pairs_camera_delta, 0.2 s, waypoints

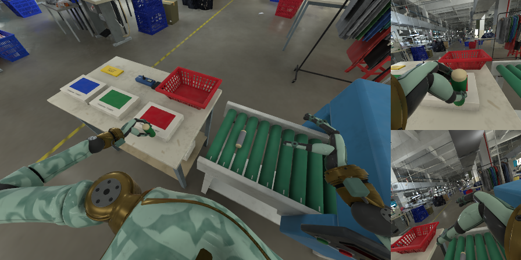R 278 0 354, -61 -45 65, 68 -73 13, 81, tips 13 -10 103, 18 89 104, 3 90 105. L -208 -2 583, 68 25 69, 3 93 -36, 24, tips 13 -19 104, 18 -55 105, 3 -56 105. Camera 1436, 0 -55 -84

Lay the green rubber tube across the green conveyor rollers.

R: position x=+0 y=+0 z=+0 | L: position x=+29 y=-14 z=-16 rotation rx=+7.4 ry=+0.2 rz=+5.8 grip=-15 thumb thumb_x=+1 thumb_y=-17 thumb_z=-4 index index_x=-1 index_y=+12 index_z=-3 middle middle_x=+0 middle_y=+9 middle_z=-3
